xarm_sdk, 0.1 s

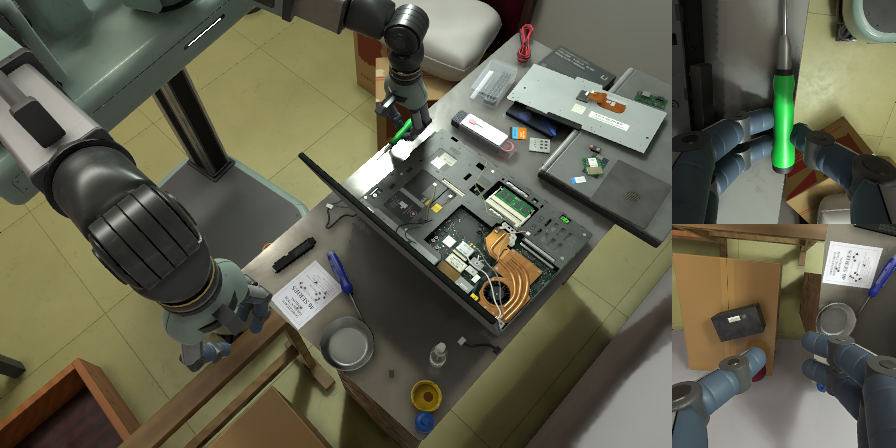R 627 -234 272, 0 -1 -100, 0 100 -1, 26, tips 0 -22 146, 12 21 147, -12 21 147. L 502 303 16, 1 0 -100, -100 8 -1, 9, tips 0 12 145, 12 -14 146, -12 -14 146. Camera 864 -259 828, -36 32 -87, 78 62 -10
right.set_servo_cartesian([626.7, -234.4, 271.8, -179.7, 0.1, 180.0])
right.set_gripper_position(177)
right.move_thumb(0.0, -22.5, 145.7)
right.move_index(11.5, 21.0, 146.8)
right.move_middle(-11.5, 21.0, 146.8)
left.set_servo_cartesian([502.4, 302.5, 16.0, -179.3, 0.1, -94.8])
left.set_gripper_position(59)
left.move_thumb(0.0, 11.9, 144.9)
left.move_index(11.5, -13.8, 146.1)
left.move_middle(-11.5, -14.1, 146.1)

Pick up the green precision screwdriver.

right.set_servo_cartesian([626.3, -210.5, 281.1, -173.1, 3.5, 180.7])
right.set_gripper_position(180)
right.move_thumb(0.0, -23.0, 145.8)
right.move_index(11.5, 20.8, 146.9)
right.move_middle(-11.5, 20.8, 146.9)
left.set_servo_cartesian([501.6, 303.2, 28.2, -179.8, 0.1, -94.8])
left.set_gripper_position(0)
left.move_thumb(0.0, -2.7, 137.8)
left.move_index(11.5, -1.4, 141.7)
left.move_middle(-11.5, -1.9, 141.8)
